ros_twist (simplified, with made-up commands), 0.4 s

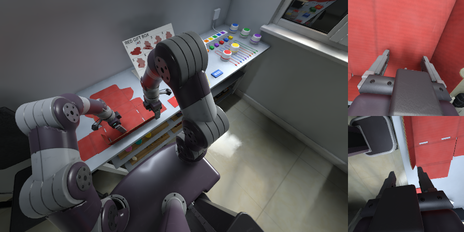R 343 -182 127, 0 8 -100, 100 -2 0, 59. L 463 12 23, -1 -10 -99, -100 3 1, 86. Base. Camera -6 -43 706, 39 -32 -86, -63 -78 0

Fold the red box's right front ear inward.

right_twist: {linear: {x: -0.002, y: 0.000, z: 0.001}, angular: {x: 0.00, y: 0.00, z: 0.00}}
right_gripper: {position: 0.059}
left_twist: {linear: {x: -0.003, y: -0.001, z: -0.032}, angular: {x: 0.00, y: 0.00, z: 0.00}}
left_gripper: {position: 0.086}
cmd_vel: {linear: {x: 0.000, y: 0.000}, angular: {z: 0.000}}
